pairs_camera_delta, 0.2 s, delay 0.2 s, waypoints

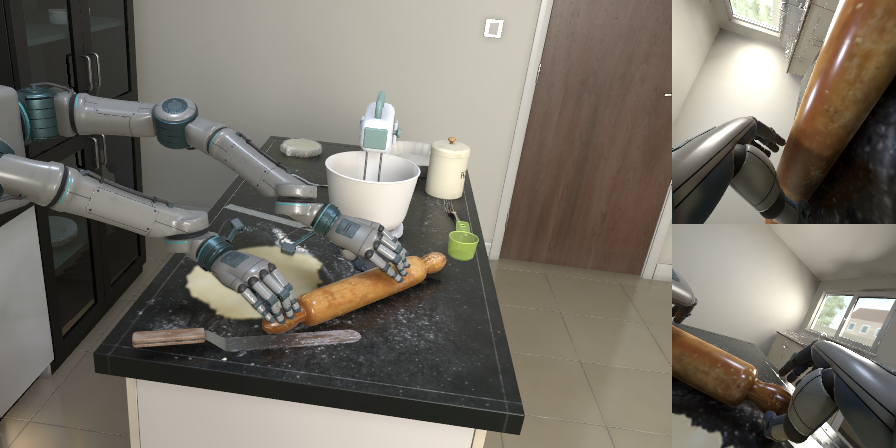R -93 146 1048, 52 83 20, 59 -18 -78, 51, tips 15 13 121, 22 79 123, 5 80 123, -13 77 119, -28 79 107. L 90 95 1196, 56 66 50, -64 -3 77, 78, tips 15 0 122, 21 -94 122, 5 -93 123, -12 -92 120, -27 -89 104. Camera 616, 8 -91 -41

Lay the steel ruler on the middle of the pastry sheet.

R: position x=-4 y=-10 z=-5 rotation rx=+0.2 ry=-0.3 rz=+0.1 grip=-3 thumb thumb_x=+0 thumb_y=+3 thumb_z=+0 index index_x=+0 index_y=+0 index_z=-1 middle middle_x=+0 middle_y=-1 middle_z=+0 ring ring_x=+0 ring_y=+3 ring_z=+0 little little_x=+0 little_y=+2 little_z=+0 | L: position x=-4 y=-8 z=-5 rotation rx=+0.3 ry=-0.2 rz=+0.1 grip=-5 thumb thumb_x=+0 thumb_y=-3 thumb_z=+0 index index_x=+0 index_y=+2 index_z=+0 middle middle_x=+0 middle_y=+2 middle_z=+0 ring ring_x=+0 ring_y=+0 ring_z=+0 little little_x=+0 little_y=-3 little_z=-1
